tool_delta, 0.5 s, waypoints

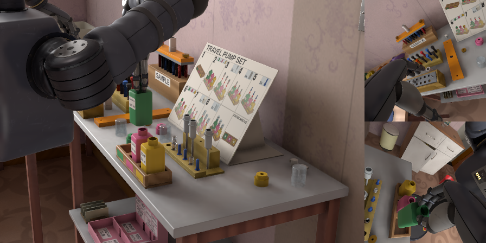R -103 379 1334, 0 100 -2, 2 -2 -100, 17, tips 15 30 124, 24 61 125, 6 63 125, -10 43 56, -22 42 51. L -361 333 1592, 0 100 0, -73 0 -68, 96, tips 15 12 123, 21 -106 124, 4 -106 125, -13 -107 122, -28 -104 102. Base. Camera 1413, 0 34 94, 100 -1 0

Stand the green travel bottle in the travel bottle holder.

R476491560501499512485t502520494i498490497m500491496r499499500l500500500 L500500500 B500500500
